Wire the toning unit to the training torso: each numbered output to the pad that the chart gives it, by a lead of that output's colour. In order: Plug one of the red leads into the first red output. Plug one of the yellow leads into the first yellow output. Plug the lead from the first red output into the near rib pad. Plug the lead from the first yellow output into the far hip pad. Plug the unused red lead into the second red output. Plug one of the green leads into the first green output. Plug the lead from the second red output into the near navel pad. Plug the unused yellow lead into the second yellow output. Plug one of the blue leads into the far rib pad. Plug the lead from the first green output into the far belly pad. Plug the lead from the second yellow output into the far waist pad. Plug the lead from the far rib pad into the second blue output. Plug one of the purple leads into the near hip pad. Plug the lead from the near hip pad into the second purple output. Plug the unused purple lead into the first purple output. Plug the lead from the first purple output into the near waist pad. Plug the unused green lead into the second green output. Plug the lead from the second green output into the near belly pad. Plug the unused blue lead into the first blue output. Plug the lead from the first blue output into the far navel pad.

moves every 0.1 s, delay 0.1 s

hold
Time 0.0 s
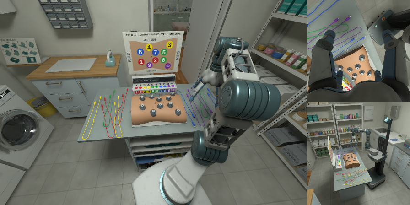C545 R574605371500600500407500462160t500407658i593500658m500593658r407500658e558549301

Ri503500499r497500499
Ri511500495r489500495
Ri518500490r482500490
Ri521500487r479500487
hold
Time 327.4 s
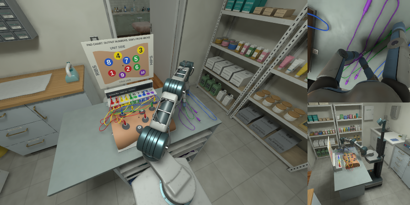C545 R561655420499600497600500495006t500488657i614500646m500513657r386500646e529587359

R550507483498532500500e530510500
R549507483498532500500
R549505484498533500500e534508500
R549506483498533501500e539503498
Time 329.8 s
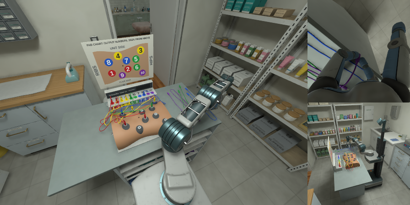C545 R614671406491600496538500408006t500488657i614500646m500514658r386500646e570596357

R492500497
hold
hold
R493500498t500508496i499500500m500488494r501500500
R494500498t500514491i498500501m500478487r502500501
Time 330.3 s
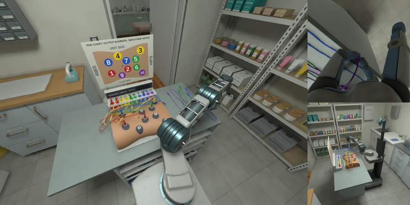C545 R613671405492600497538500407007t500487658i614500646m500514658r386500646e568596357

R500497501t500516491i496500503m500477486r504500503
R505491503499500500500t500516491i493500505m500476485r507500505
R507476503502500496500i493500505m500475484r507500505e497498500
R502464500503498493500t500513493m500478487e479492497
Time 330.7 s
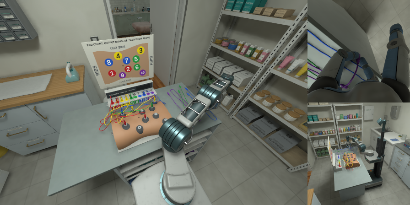C545 R615666406494600497538500408005t500489657i608500651m500513657r392500651e569596357

R480463490503491493500t500508496i496500502m500486492r504500502e457482490
R458469480502483496500t500510495i498500501m500483490r502500501e445474480
R446475473500478498500t500512493i498500501m500480488r502500501
R443479470499477499500t500514492i497500502m500477486r503500502
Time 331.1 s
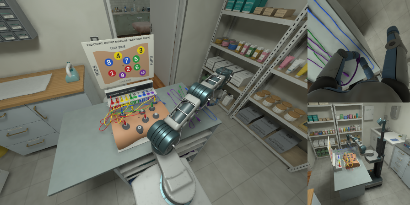C545 R602652400501600501557501418005t500488657i604500653m500513657r396500653e549585350

R442482470499476500500t500516490m500475484
R440482470499475500500t500518489i498500501m500472481r502500501
R439481470499475500500t500518489i500500499m500471481r500500499e452475463
R439481470499476501500i501500499r499500499
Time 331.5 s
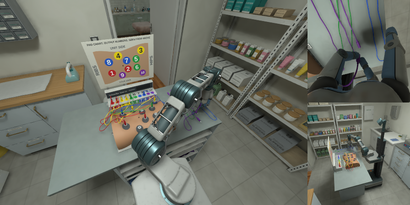C545 R577645387501600502582500443004t500489656i601500654m500513657r399500654e527573334

R440482470499476501500i498500501r502500500
R441482470498475500500i496500502r504500502
R441482470498475500500
R440481470499476501500
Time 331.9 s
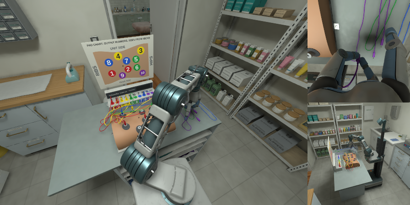C545 R552637375501600502597499476004t500489656i599500655m500513657r401500655e509562316

R441481469499476501500
R441483470498476500500e470486457
R443488472496477500500e475492463
R449495475494479500500
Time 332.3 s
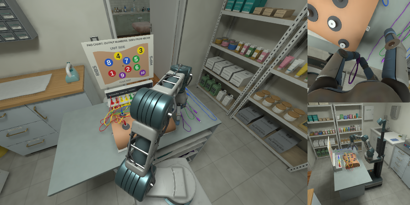C545 R527630362501600500599499510004t500489656i598500656m500513657r402500656e497555298

R469509485492487499500
R488521495492495498500
R498518501494499499500t500516491i499500500m500474484r501500500
Rt500510495i498500501m500482490r502500501
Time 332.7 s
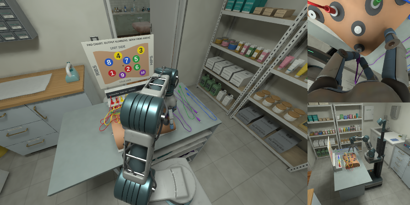C545 R519636358503599491598499522004t500489656i598500656m500513657r403500656e493556298

Rt500508496m500486492
hold
Rr499500500
Ri501500500
R500503500500501498500
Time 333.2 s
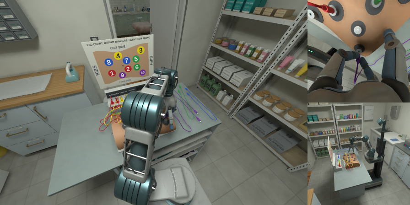C545 R519636358503599490598499522006t500488657i596500657m500513657r403500657e493556298

R500505500501501497500
R499505500i501500499r499500499
R500504500
R500503500
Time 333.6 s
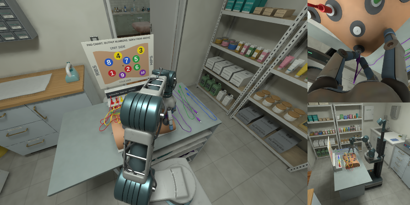C545 R519637358506599491598496521006t500488657i598500656m500513657r402500656e493556298

R500503500
hold
hold
hold
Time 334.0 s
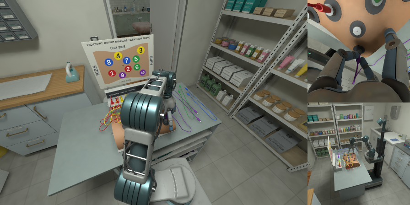C545 R519638358506599491598496521006t500488657i598500655m500513657r402500655e493556298

R500502499500500499500t500510495i499500500m500483491r501500500
R500504499500499499500t500511494m500483490
R500505499
R501507498t500512493m500481489
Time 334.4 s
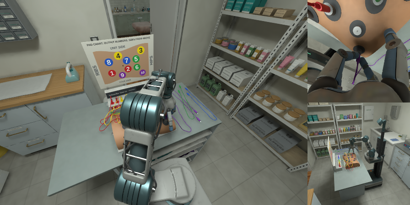C545 R519639358507599491597495522005t500489657i597500656m500513657r403500656e493556298

R501508499t500514492m500478487
R500508499t500516491m500474484
R500508499t500518489m500471480
R500509499500500500500t500520488m500468478
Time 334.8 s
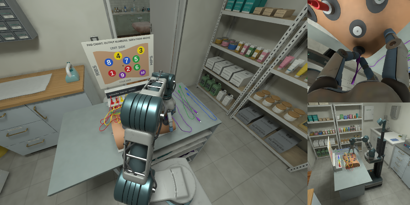C545 R519641358507599492597495522004t500489656i597500656m500513657r403500656e493557298

R500511499t500522486m500465475
R500512499
R500512499
R501508498
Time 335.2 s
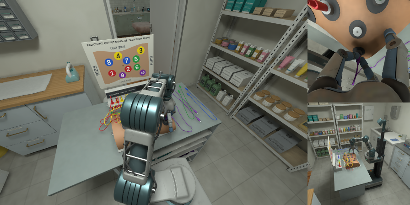C545 R519642358507599492597495522003t500490656i597500656m500513657r403500656e493557298

R501504498
R501500498
R501498498
R501496498
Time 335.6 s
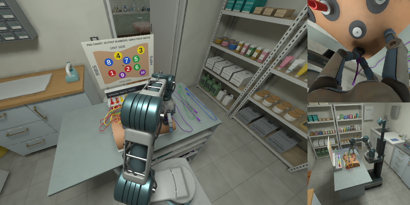C545 R519642358507599492597495522004t500490656i597500656m500513657r403500656e493557298

hold
hold
R500499499
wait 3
R500500500
hold
hold
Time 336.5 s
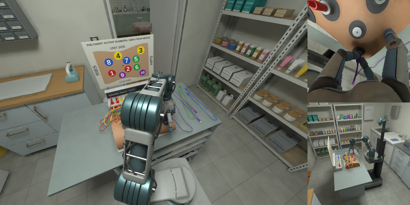C545 R519642358507599491597495522004t500489656i597500656m500513657r403500656e493557298

hold
Rt500521487m500467476
Rt500510494m500483490
Rt500499500m500501500
Rt500498500m500502500
Rt500496500m500504500
Rt500496500m500504500
Ri502500499r498500499
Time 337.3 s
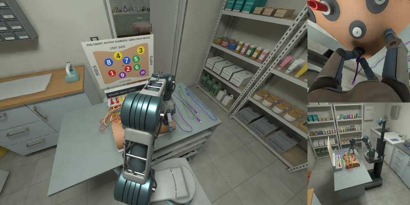C545 R519642358507599491597495522013t500485656i597500656m500517658r403500656e493557298

Rt500498500i511500494r489500494
Rt500498501i518500490r482500490
R500488499501500501500t500498501i516500491r484500491
R501469498502500501500t500498501i515500490r485500490
